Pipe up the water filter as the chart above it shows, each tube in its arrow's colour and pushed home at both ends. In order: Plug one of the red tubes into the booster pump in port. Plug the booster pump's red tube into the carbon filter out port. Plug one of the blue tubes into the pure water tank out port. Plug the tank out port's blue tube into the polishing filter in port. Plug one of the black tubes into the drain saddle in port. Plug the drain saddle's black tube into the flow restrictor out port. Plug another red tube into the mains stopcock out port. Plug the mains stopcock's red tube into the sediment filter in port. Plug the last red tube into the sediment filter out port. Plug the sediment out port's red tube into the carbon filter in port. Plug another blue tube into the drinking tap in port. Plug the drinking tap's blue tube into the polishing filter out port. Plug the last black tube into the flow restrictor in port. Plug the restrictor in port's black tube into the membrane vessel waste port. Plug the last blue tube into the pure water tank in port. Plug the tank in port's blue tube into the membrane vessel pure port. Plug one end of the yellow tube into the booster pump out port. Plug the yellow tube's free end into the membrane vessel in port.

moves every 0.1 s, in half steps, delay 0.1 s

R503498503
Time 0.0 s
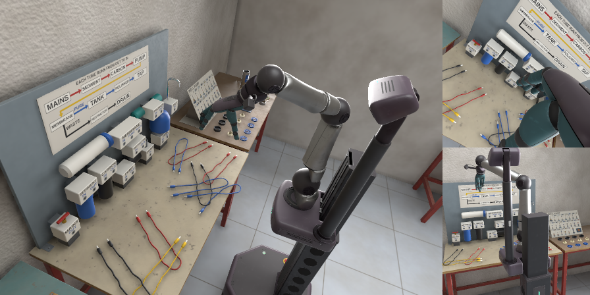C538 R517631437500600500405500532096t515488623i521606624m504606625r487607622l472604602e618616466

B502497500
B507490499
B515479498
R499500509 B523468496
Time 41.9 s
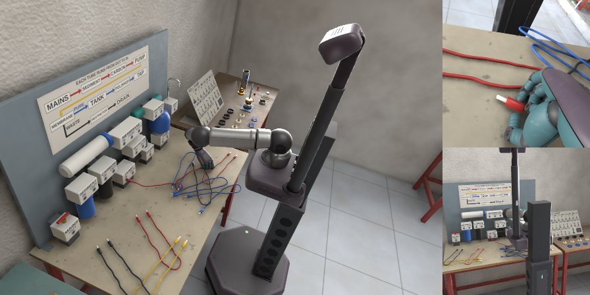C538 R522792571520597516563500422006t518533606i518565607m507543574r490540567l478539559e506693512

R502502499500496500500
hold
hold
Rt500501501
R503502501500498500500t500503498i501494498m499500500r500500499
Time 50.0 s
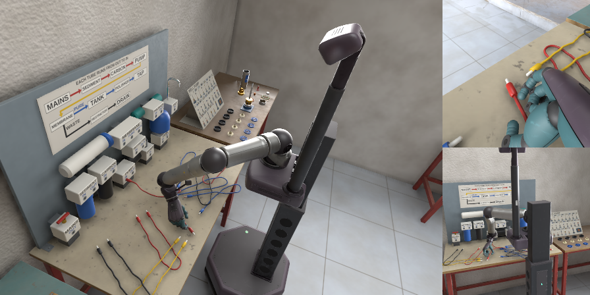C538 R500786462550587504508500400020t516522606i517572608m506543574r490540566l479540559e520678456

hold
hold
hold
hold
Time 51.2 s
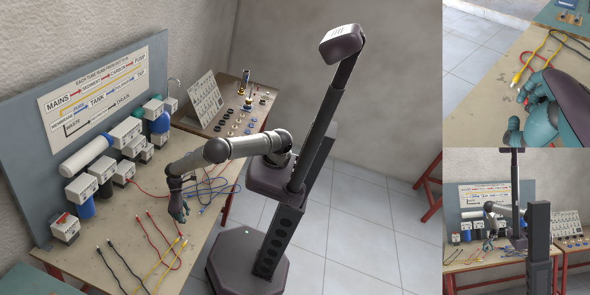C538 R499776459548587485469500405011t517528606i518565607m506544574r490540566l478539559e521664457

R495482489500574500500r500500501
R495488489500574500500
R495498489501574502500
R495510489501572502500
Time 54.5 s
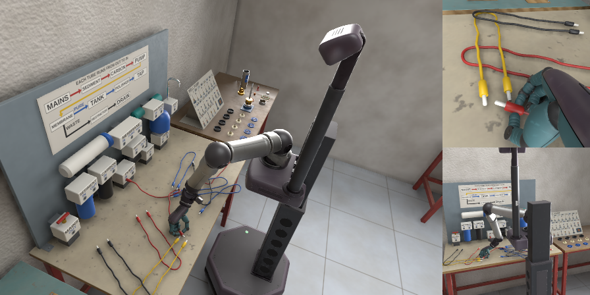C538 R494792448527587458416500445003t518533606i518559608m506543575r490540566l479539559e522671455

Rt503523484i505477483m500500497r500500497l500500497
R503500501500496500500t505531476i508471474m500500497
Rt504527481i507474480m500500497r500500497
Rt503524485i505477484m500500497r500500497l501501498
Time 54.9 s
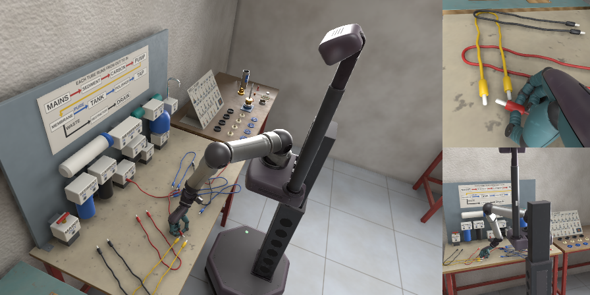C538 R494792448528587458417500444000t519536604i519557606m506543572r490540563l479539557e521671455

Rt502519488i504480488m500500497l501501498
Rt501516491i503483491m500500497r500500497l501501498
Rt501514492i503484491m500500497l500500498
Rm500500497r500501497l500500498
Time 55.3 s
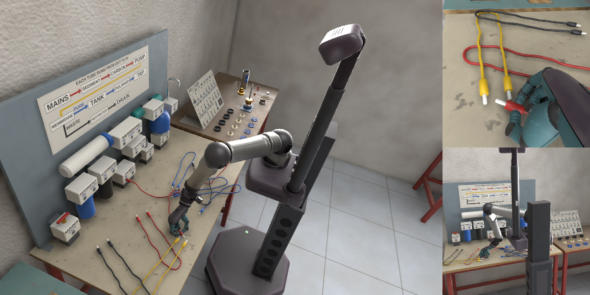C538 R494792448528587459417500443000t518536605i519558607m506543568r490540560l479541554e521671455

hold
Rm500500497r500501497l500501498
R503494501
R503484501
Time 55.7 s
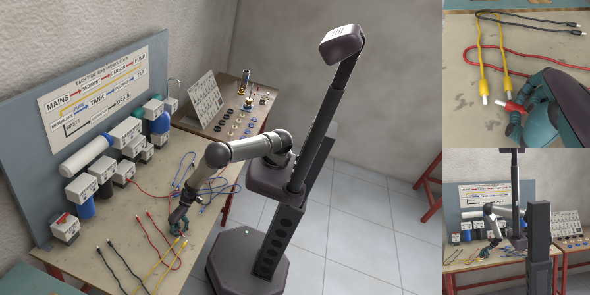C538 R494792448528587459418500443000t518535605i519558607m506543564r490541557l479541552e521671455

R503468501m500501499r499501499l500501499
R501448502e515456493
R495418504500504500500e524430491
R488392508502514499500
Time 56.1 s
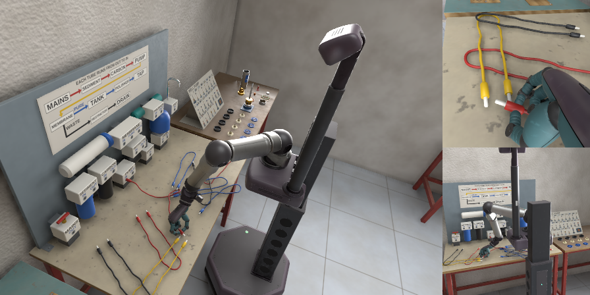C538 R494788448528587459417500444000t518535605i519558607m506544563r490542556l478542551e523665454

R476362515501532497500
R463346524502550495500e561350513
R450338534503566492500e574342523
R441342538502574490500t502518489i504481488m500501500r500501500e587346526
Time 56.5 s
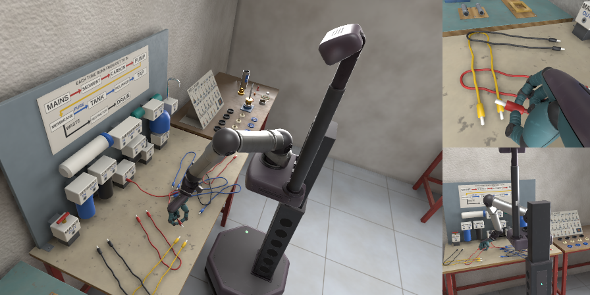C538 R490768450522587456409502458000t518536605i519558607m506544563r490542556l478542551e531645455

R435350541501580488500t503521487i505479485e591360535
R432362543501582488500t503524484i505476482e590374542
R430372544499584489500t504527481i507474479e584390547
R428380544499584489500t504529478i507472477e574404556
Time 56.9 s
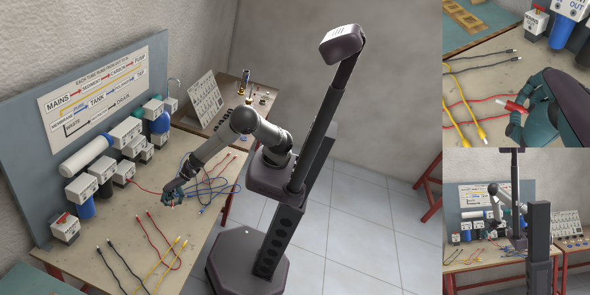C538 R479746456508586450400508498000t518536605i519557607m506545563r490543556l478542551e544624461

R428390544497584488500t504530476i507471475e561416569
R429402542497580488500
R438422538498568492500t505529477
R448442531498554496500
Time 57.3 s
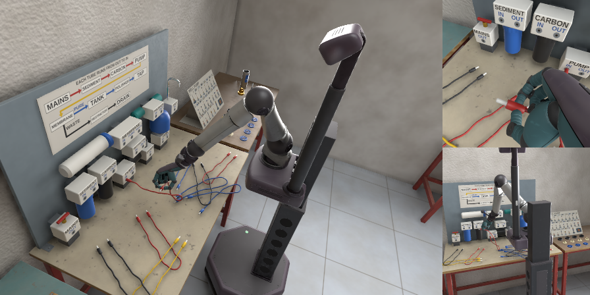C538 R468730462492586449409515539000t517538604i519559607m506545563r490543556l478542551e551612474

R459454526499542498500e485470619
R467460520497536499500t505525482i507471477m500500499r500501499e483482605
R469462519499534498500t504521485i506474481m500501498r500501498l500501498e485488582
R463458524497542497500t503518489i505477485m500501497
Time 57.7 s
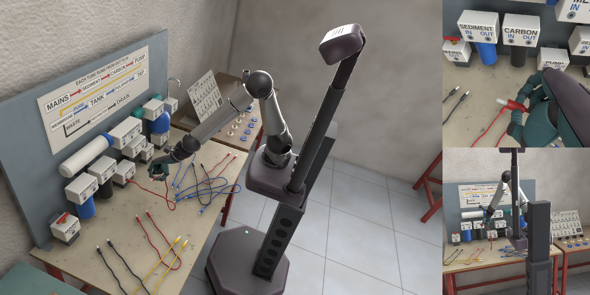C538 R460723466482585451421517559000t517538605i518559608m506545562r490543556l478542551e549608490

R449456528495556494500t502514492i504481488r500501498
R437454536492570493500t502513493i504483490m500499500r500501500l500499500
R428458540490578493500
R425468543490582493500t502516491i504482488m500499502r500500501l501499501
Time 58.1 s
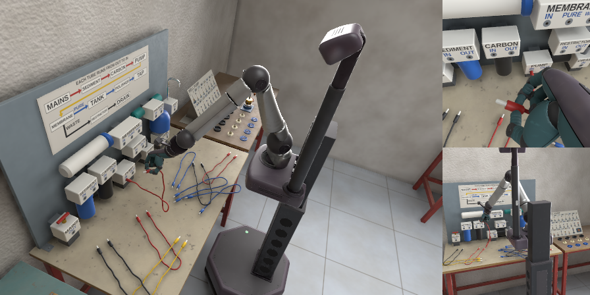C538 R452717470470585456442520579001t517536605i518558608m506546560r490544554l477543549e546609493

R424480542489582496500t503520488i505479485
R423498542489584496500t503518489i505480486
R422518541488584499500t502515492i503483489
R420550541488582499500t503518490i505481487
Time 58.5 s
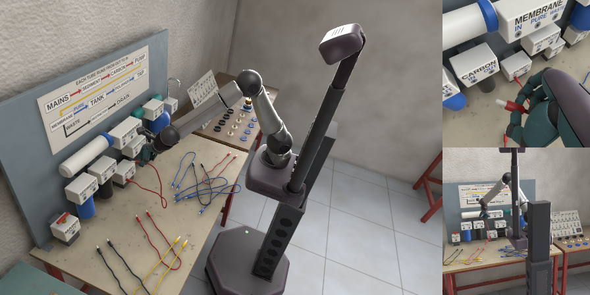C538 R439714477456584467481527594001t518536605i518557607m506545562r490544555l478542550e538616490

R422584541489580501500t503521487i505478484l500500501
R429618537490572502500t504524484i505475481e395632469
R441646530492560502500t505527481i507473478
R457644522495542503500t505530477i507472474
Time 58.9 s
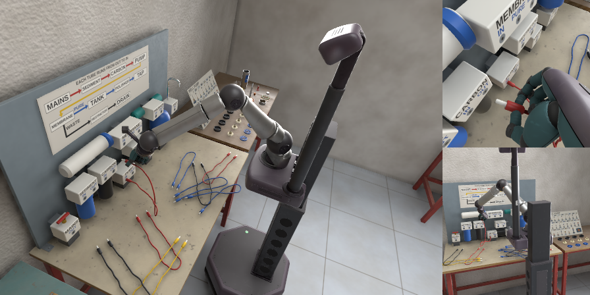C538 R426727483446582483520532593000t518536605i519557607m506545562r490544555l478542550e523634484

R474624516i507471474
R486584509
R497546503t505528478
R501520502t504524483i506472478
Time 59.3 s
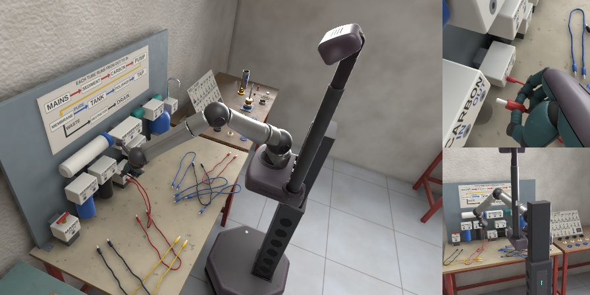C538 R421745486443582490532534588000t517538605i519559607m506545562r490544555l478542551e516647482

Rt504521487i506475482m500501498r499501498l500501498
Rt503517489i505478485
Rt503513493i504482489
Rt502513493i504483490m500500501r500500501l501500501
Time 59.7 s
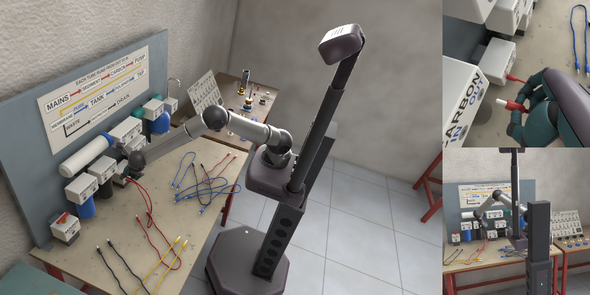C538 R421747486443581490532534588000t517537605i518558607m506546560r489544554l477543549e516647482

R494498505494502487500
R480500509488506470500
R472500515485506467500
R472500515488504475500
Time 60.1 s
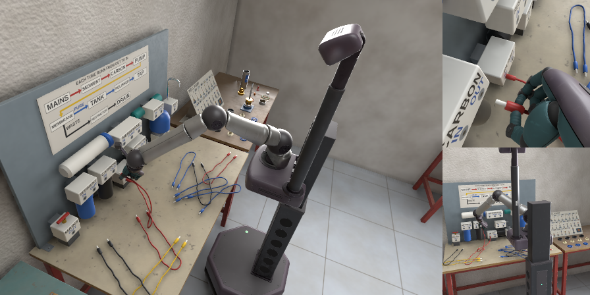C538 R420747486449585488536534587001t517535605i518558608m506546561r490544555l478543550e512653486

R477498513t502516491i504483489m500499501r500499500l500499501
R485496509t502515492i503484490
R485496507
R486498509
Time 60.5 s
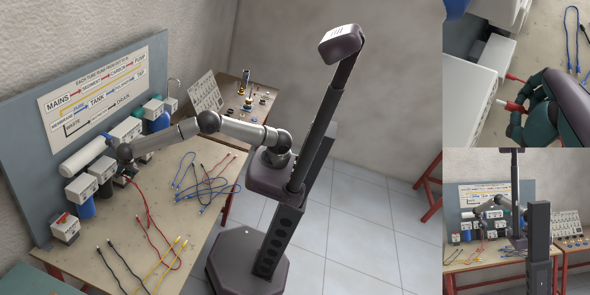C538 R416747488456589485540534585001t517536605i519558608m506545562r490543555l478542551e510659488

hold
Ri502483489l501500500
Rt504518490i503480486
Rt505521487i504478483
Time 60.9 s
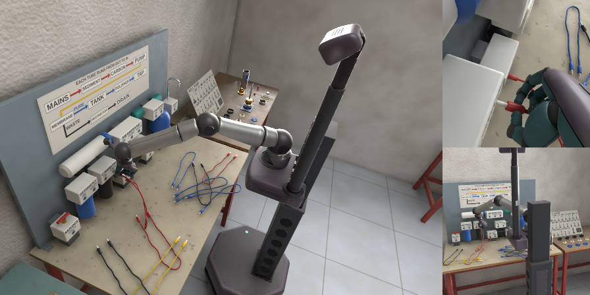C538 R415748488456589485540534585000t516536605i519558608m506545562r490543556l478542551e509661488

Rt506524484i505475480
Rt506527481i506473478
R497494503t507530478i507471474
R503494501
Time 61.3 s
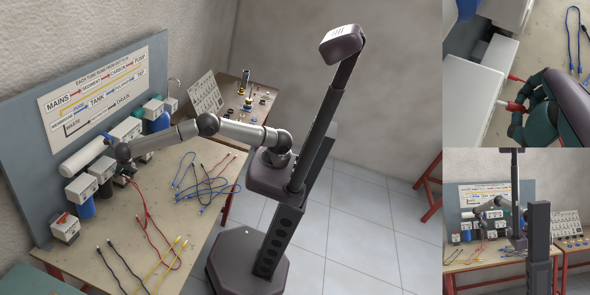C538 R415748488456589485540534585000t515537604i519558607m506545562r490543556l478542551e509661488

R513494499
R520494495t508528479
R526496495
R523498494t506524483i507472478m500501499r500501499l500500499
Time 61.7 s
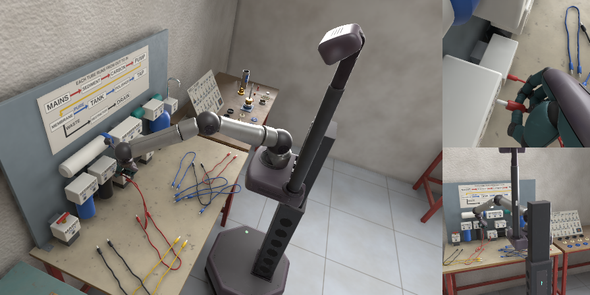C538 R417747488456589485540534585000t517538605i519559607m506545562r490543556l478542551e510658488

Rt505521486i506475481m500501498r500501498l500501498
Rt504517490i505478486
Rt503513493i504482489
Rt503513493i504483490l500500501
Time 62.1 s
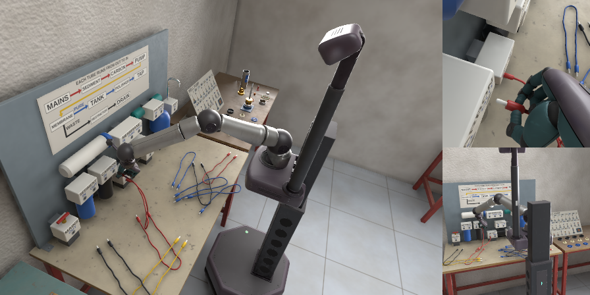C538 R418747487456589485540534585001t518536605i518558608m506546561r490544554l478543549e511656488

Rm500500501r500500501
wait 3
R503496501
hold
hold
R499496503500496500500m500499501r500500501l501499501
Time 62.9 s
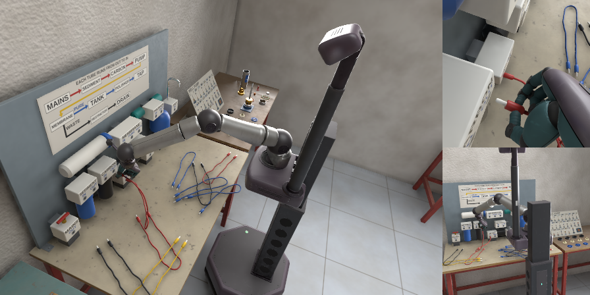C538 R418747487456589485540534585001t518535605i518557608m506546561r490544555l477543550e511656488

R494498505499494503500
R488498508
R486500509
R486498509
